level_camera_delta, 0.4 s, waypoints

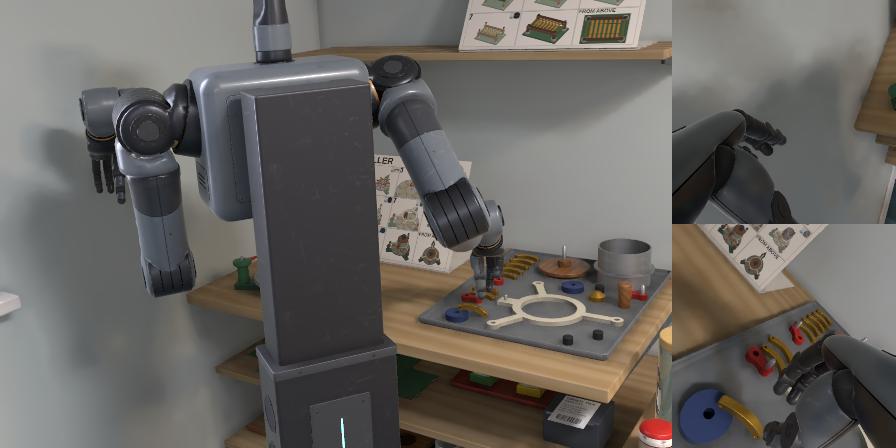R 283 659 1642, -1 100 2, 31 -1 95, 28, tips 17 25 123, 26 69 125, 6 69 125, -13 41 66. L -488 384 1628, 0 100 0, 35 0 -94, 96, tips 17 13 122, 29 -106 123, 6 -107 125, -18 -107 121. Base. Camera 1530, -2 29 96, 100 7 0

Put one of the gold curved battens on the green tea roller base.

R482530499506504525500t500500500i500500500m500500501r500500500 L500500500 B500500500
